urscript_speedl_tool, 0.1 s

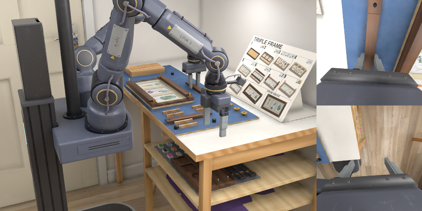R 168 533 1154, 0 100 0, 38 0 -92, 92. L 163 629 1860, 0 100 0, -92 0 -39, 27. Camera 653, -1 37 93, 100 3 0

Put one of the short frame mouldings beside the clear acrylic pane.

speedl(in_tool([0.000, 0.000, 0.000, 0.00, 0.00, 0.00]), a=5) # right
rq_move(42) # right
speedl(in_tool([-0.015, 0.018, -0.167, 0.02, -0.01, -0.10]), a=5) # left
rq_move(254) # left
